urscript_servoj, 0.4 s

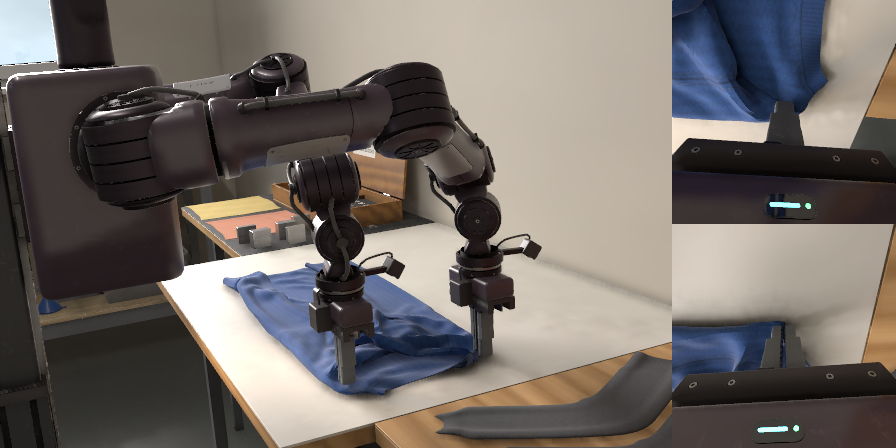R joints 95 14 -119 69 -65 14 -33, 569 -102 838, 0 0 -100, 0 -100 0, 3. L joints 99 -10 -113 95 -66 7 14, 342 -100 846, 0 3 -100, 0 -100 -3, 0. Torso joints 711. Base. Camera -34 -1067 1307, 35 91 -22, 92 -38 -8
servoj([1.6661, 0.2464, -2.0766, 1.2046, -1.1432, 0.2481, -0.5790]) # right
rq_move(248) # right
servoj([1.7259, -0.1765, -1.9748, 1.6518, -1.1549, 0.1204, 0.2507]) # left
rq_move(255) # left
set_torso([0.711])
set_base([0.000, 0.000, 0.0000])

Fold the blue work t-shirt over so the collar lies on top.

servoj([1.6646, 0.2463, -2.0773, 1.2036, -1.1420, 0.2481, -0.5795]) # right
rq_move(244) # right
servoj([1.7374, -0.2378, -1.9692, 1.5871, -1.1994, 0.1701, 0.2457]) # left
rq_move(176) # left
set_base([0.000, 0.000, -0.0005])
